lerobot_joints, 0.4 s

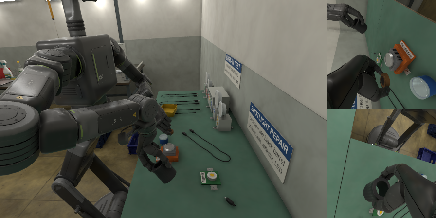R joints 67 71 -88 128 73 -71 -99, 336 -282 152, 61 -12 -79, -70 39 -60, 52, tips 15 12 124, 23 79 125, 6 79 125, -10 43 56, -22 42 51. L joints 25 38 -71 128 3 -57 -10, 332 27 99, 63 9 -77, -13 99 0, 20, tips 15 -22 124, 15 -70 125, 6 -43 67, -10 -40 59, -21 -40 54. Torso joints 396. Base. Camera 428 -757 587, -13 90 -42, 99 12 -6
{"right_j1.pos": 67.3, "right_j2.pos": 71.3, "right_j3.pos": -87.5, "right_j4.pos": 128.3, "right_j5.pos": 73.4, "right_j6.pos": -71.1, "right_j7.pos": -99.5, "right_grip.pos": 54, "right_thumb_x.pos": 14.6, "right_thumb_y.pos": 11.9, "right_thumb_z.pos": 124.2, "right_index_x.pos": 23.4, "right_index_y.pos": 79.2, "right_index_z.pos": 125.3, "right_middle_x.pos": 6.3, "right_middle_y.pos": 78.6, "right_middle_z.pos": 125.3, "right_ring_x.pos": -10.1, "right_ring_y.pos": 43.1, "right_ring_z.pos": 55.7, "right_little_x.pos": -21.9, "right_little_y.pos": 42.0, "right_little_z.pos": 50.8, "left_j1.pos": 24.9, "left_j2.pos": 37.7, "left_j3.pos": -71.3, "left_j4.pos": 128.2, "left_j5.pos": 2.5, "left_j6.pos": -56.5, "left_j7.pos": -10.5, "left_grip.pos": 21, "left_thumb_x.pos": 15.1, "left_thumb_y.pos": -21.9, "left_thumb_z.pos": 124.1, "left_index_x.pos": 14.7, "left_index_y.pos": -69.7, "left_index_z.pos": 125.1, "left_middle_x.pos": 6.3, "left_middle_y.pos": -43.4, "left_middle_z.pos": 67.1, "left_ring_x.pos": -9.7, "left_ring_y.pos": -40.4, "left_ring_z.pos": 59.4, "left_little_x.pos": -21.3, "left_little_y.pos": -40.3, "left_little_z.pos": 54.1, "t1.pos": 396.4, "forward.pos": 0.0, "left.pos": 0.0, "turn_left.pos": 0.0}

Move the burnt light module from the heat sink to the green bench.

{"right_j1.pos": 67.3, "right_j2.pos": 71.4, "right_j3.pos": -87.5, "right_j4.pos": 128.3, "right_j5.pos": 73.4, "right_j6.pos": -71.1, "right_j7.pos": -99.5, "right_grip.pos": 38, "right_thumb_x.pos": 15.4, "right_thumb_y.pos": 31.8, "right_thumb_z.pos": 121.3, "right_index_x.pos": 22.3, "right_index_y.pos": 68.0, "right_index_z.pos": 124.0, "right_middle_x.pos": 6.1, "right_middle_y.pos": 69.8, "right_middle_z.pos": 123.5, "right_ring_x.pos": -10.2, "right_ring_y.pos": 43.3, "right_ring_z.pos": 55.6, "right_little_x.pos": -21.5, "right_little_y.pos": 41.7, "right_little_z.pos": 51.3, "left_j1.pos": 13.7, "left_j2.pos": 50.5, "left_j3.pos": -63.6, "left_j4.pos": 131.4, "left_j5.pos": -7.1, "left_j6.pos": -52.7, "left_j7.pos": 1.0, "left_grip.pos": 5, "left_thumb_x.pos": 15.8, "left_thumb_y.pos": -33.4, "left_thumb_z.pos": 122.1, "left_index_x.pos": 16.2, "left_index_y.pos": -59.0, "left_index_z.pos": 122.6, "left_middle_x.pos": 6.3, "left_middle_y.pos": -43.9, "left_middle_z.pos": 63.8, "left_ring_x.pos": -10.1, "left_ring_y.pos": -41.8, "left_ring_z.pos": 56.7, "left_little_x.pos": -21.4, "left_little_y.pos": -41.6, "left_little_z.pos": 51.6, "t1.pos": 396.4, "forward.pos": 0.0, "left.pos": 0.0, "turn_left.pos": 0.0}
